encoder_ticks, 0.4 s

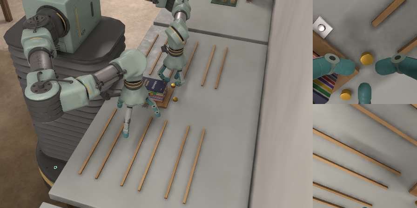R joints 97 62 -95 124 -121 108 118, 399 -293 119, 0 1 -100, 1 100 1, 142, tips 0 -82 147, 71 41 147, -71 41 147. L joints 77 19 -85 102 -139 114 121, 458 38 33, 0 1 -100, 24 97 0, 30, tips 0 23 132, 20 -11 132, -20 -12 132. Torso joints 265. Base. Camera 690 -1065 968, -19 70 -69, 96 29 2
3151,2751,966,3458,670,3273,3394,142,0,-82,147,71,41,147,-71,41,147,2927,2267,1076,3209,462,3342,3422,30,0,23,132,20,-11,132,-20,-12,132,265,0,0,2048

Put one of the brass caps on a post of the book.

3151,2749,966,3458,670,3273,3396,142,0,-82,147,71,41,147,-71,41,147,2918,2270,1073,3207,457,3335,3422,30,0,23,133,20,-11,133,-20,-11,132,265,0,0,2048
